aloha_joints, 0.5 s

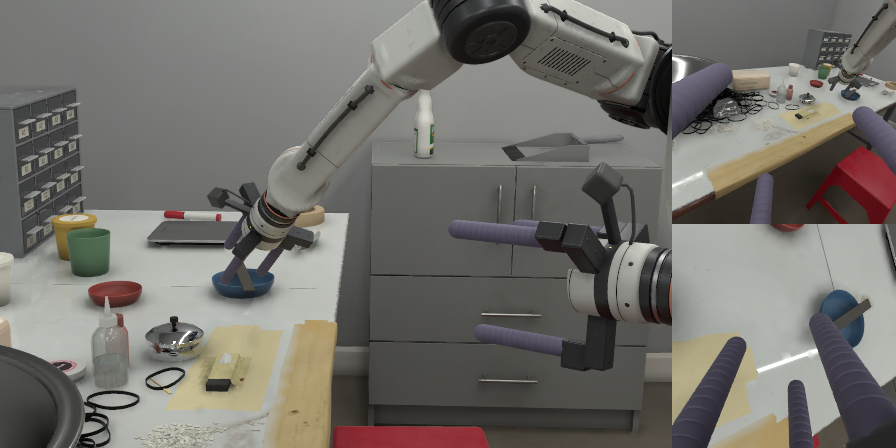R joints 112 -16 -45 104 42 -6 128, 572 -607 110, 15 -69 -70, 15 -69 71, 64. L joints 124 67 35 123 61 -30 59, 574 108 298, 42 -90 -7, -84 -42 34, 116. Torso joints 766. Camera 1077 820 544, -42 -88 -24, -90 43 0
[2.170, 1.171, 0.609, 2.150, 1.063, -0.531, 1.028, 1.00, 1.947, -0.282, -0.786, 1.814, 0.735, -0.099, 2.238, 0.56, 0.766]

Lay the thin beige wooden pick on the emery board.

[2.164, 1.170, 0.611, 2.149, 1.065, -0.532, 1.024, 1.00, 2.130, -0.171, -0.513, 1.909, 0.390, 0.258, 2.006, 0.56, 0.768]
